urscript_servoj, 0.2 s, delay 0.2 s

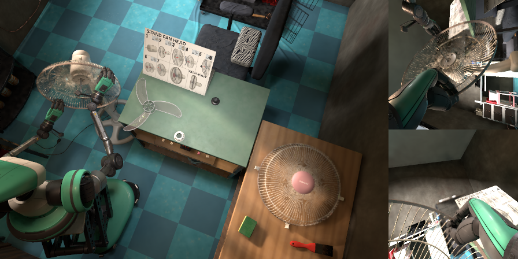R joints 44 13 -12 94 -58 -46 115, 743 -298 976, 98 -3 -19, 9 -81 57, 0, tips 16 33 124, 19 47 124, 5 47 123, -12 49 121, -28 51 109. L joints 54 35 -72 82 -100 -31 99, 678 63 733, 97 -3 -23, -11 81 -57, 0, tips 14 -41 124, 19 -53 124, 5 -58 123, -12 -56 120, -27 -56 108. Torso joints 140. Base. Camera -29 -721 2259, 28 -3 -96, -10 -100 0
servoj([0.7635, 0.2290, -0.2095, 1.6442, -1.0072, -0.8069, 2.0053]) # right
rq_move(255) # right
set_thumb([0.016, 0.033, 0.124]) # right
set_index([0.019, 0.047, 0.124]) # right
set_middle([0.005, 0.047, 0.123]) # right
set_ring([-0.012, 0.049, 0.121]) # right
set_little([-0.028, 0.051, 0.109]) # right
servoj([0.9507, 0.6168, -1.2534, 1.4287, -1.7376, -0.5471, 1.7317]) # left
rq_move(255) # left
set_thumb([0.014, -0.041, 0.124]) # left
set_index([0.019, -0.053, 0.124]) # left
set_middle([0.005, -0.058, 0.123]) # left
set_ring([-0.012, -0.056, 0.120]) # left
set_little([-0.027, -0.056, 0.108]) # left
set_torso([0.140])
set_base([0.000, 0.000, 0.0000])

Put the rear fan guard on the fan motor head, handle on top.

servoj([0.7688, 0.2090, -0.2141, 1.6222, -1.0536, -0.8194, 2.0454]) # right
set_thumb([0.022, 0.064, 0.111]) # right
set_index([0.019, 0.036, 0.120]) # right
set_middle([0.005, 0.042, 0.120]) # right
set_ring([-0.012, 0.046, 0.120]) # right
set_little([-0.026, 0.046, 0.107]) # right
servoj([0.9533, 0.6122, -1.2543, 1.4145, -1.7409, -0.5499, 1.7422]) # left
set_thumb([0.021, -0.072, 0.108]) # left
set_index([0.020, -0.038, 0.117]) # left
set_middle([0.005, -0.058, 0.124]) # left
set_ring([-0.011, -0.054, 0.120]) # left
set_base([0.000, 0.000, -0.0003])
